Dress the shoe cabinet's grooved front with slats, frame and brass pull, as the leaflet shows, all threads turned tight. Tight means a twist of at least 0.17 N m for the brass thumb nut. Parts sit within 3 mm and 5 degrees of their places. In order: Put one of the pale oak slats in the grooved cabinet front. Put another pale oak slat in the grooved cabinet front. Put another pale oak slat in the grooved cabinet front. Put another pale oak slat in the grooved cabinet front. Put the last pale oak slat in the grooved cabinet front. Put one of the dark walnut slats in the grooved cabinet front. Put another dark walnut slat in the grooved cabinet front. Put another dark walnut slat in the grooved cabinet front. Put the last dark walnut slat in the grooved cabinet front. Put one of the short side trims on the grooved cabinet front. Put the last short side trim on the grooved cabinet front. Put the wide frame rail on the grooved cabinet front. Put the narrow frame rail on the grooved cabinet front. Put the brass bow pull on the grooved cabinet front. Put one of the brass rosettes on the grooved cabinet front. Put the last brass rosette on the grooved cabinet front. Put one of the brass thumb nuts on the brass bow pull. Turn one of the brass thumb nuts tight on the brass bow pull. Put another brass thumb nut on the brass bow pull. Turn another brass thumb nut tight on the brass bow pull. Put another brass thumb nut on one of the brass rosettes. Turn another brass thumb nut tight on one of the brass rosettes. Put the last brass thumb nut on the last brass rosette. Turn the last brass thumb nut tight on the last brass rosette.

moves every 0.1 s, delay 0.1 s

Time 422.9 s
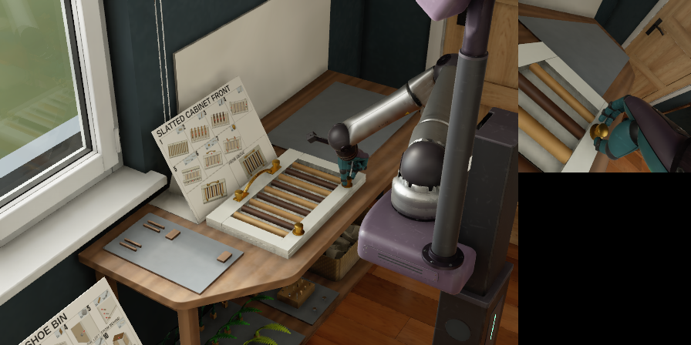C533 R561827745501600499514501599029t515525624i524569626m507569625r490540565l479539558e623719705

R500499498500428501500r500500502l500500502e534473474
R501499498500428501500l500500501
R501498498500428501500
R501498499501429501500
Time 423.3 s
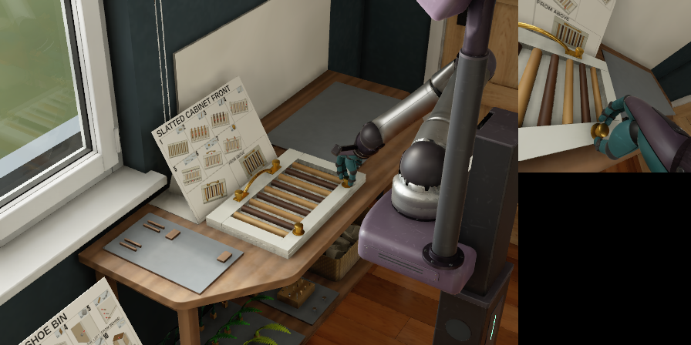C533 R561828745501600499444501583029t515525624i524569626m507569625r490540566l479539560e630709699

R501498500500429501500
R501498500500429501500
R502498500499428501500t500505500i500495500m500495500e468509518
R502499499499428500500
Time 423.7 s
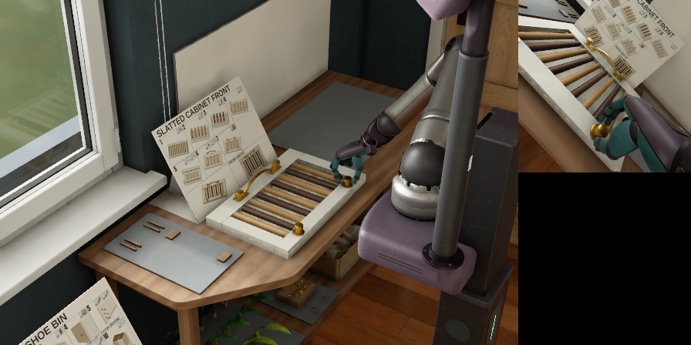C533 R561827745500600501401500516027t515526624i524568626m507568625r490540566l479539560e621706701

R502499499499432500500i500494500
R501499500499451500500t499498500i500494500m500495500
R500499500499472500500i500494500m500495500
Rt499501500i500498500m499500500
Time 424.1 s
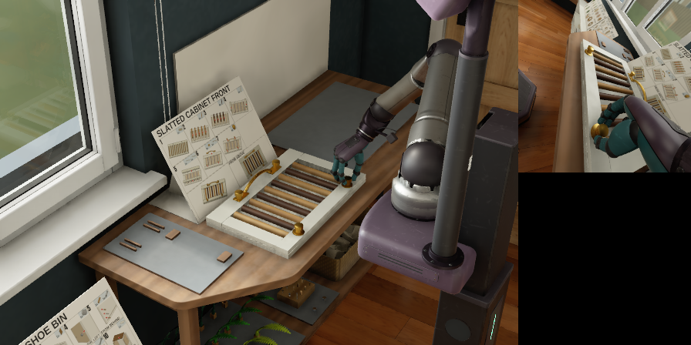C533 R561827744500600500411500455021t515526625i524561626m507563626r490540566l479539560e613712707

R500499500500496499500t500507499i499497499m500499499r500500499
R501499500t501513497i499496498m500497498r500500497l501500497
Rt501512497i499494498m500495498
R500499499t500508498r500500497
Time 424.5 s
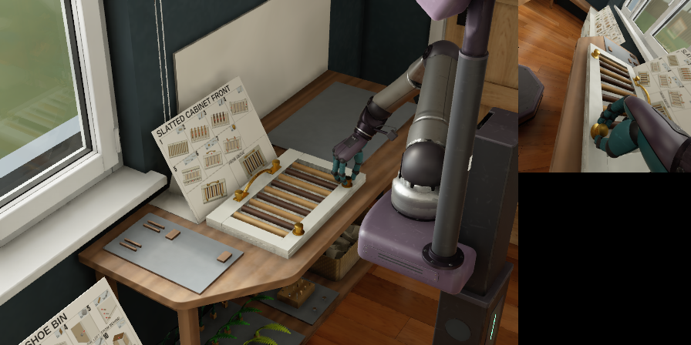C533 R561827745501600500413500452018t515529624i524562626m507563625r491540564l479539557e612712707

Ri499494498r500500497l501500497
hold
Rt500508498r499500497
R500499499500512500500t500509498r499500497l500500498
R500499499500535500500
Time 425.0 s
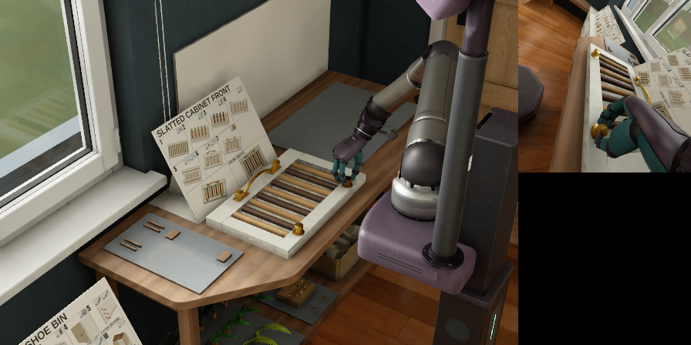C533 R561827745501600500412500452018t515529624i524561626m506563625r490540560l480539555e612712707

R500499499501556500500r500501497l500501498
R500499499501568501500
R500499499501571501500l500501499
R500499499500572500500t501511497r500501499l500501499
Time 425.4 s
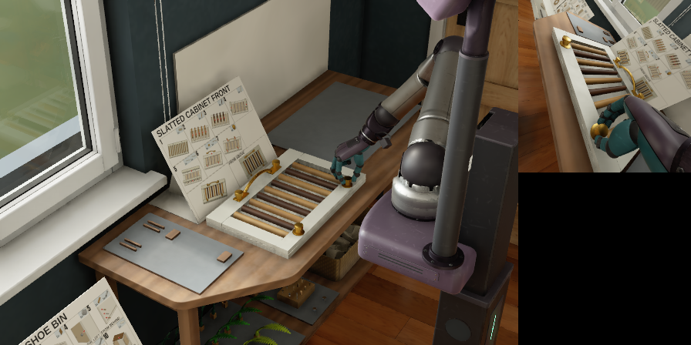C533 R561827745500600500401500511018t515528625i524561625m506562625r490541558l479540552e622705701

R501499499500572500500t502512497
R501499499500572499500i499495498r500501499l500501499
R502499499501572499500r500501499e526536502
R501499499501572499500
